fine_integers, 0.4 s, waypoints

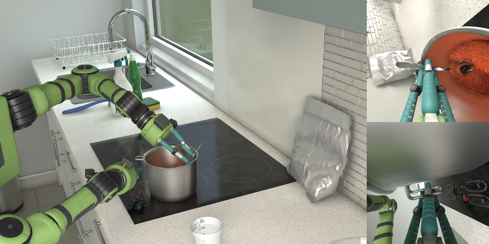R 360 335 63, -13 95 -28, 53 -17 -83, 12. L 521 357 112, 79 -7 -61, -53 -56 -63, 17. Camera 1026 -760 710, -39 84 -37, 92 39 -6
36017,33491,6264,-17575,-6074,-2685,1191,52052,35742,11201,-22217,12233,-11516,1737

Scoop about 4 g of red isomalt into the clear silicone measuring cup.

36001,33493,6279,-17559,-6059,-2681,17,49567,35724,9386,-24356,13201,-8741,0
